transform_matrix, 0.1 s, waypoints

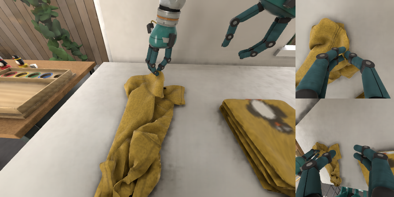R 543 -247 169, 17 34 -93, -32 -87 -37, 44, tips 0 -31 145, 12 30 146, -12 30 147. L 553 -11 82, 11 11 -99, 56 -83 -3, 0, tips 0 7 146, 12 -5 147, -12 -6 147. Base. Head 3 42. Camera 192 4 262, 74 4 -67, 5 -100 0
right matrix: 0.934 -0.316 0.168 0.543 -0.356 -0.872 0.337 -0.247 0.040 -0.375 -0.926 0.169; gripper: 0.044; thumb: 0.000 -0.031 0.145; index: 0.012 0.030 0.146; middle: -0.012 0.030 0.147
left matrix: 0.821 0.560 0.112 0.553 0.549 -0.828 0.114 -0.011 0.156 -0.032 -0.987 0.082; gripper: 0.000; thumb: 0.000 0.007 0.146; index: 0.012 -0.005 0.147; middle: -0.012 -0.006 0.147
base: 0.000 0.000 0.000
head: 0.054 0.734

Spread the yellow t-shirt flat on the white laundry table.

right matrix: 0.931 -0.322 0.170 0.543 -0.362 -0.870 0.334 -0.247 0.040 -0.373 -0.927 0.169; gripper: 0.045; index: 0.012 0.031 0.146; middle: -0.012 0.031 0.147
left matrix: 0.810 0.574 0.120 0.552 0.564 -0.818 0.108 0.009 0.161 -0.020 -0.987 0.102; thumb: 0.000 -0.020 0.130; index: 0.012 0.017 0.136; middle: -0.012 0.016 0.136
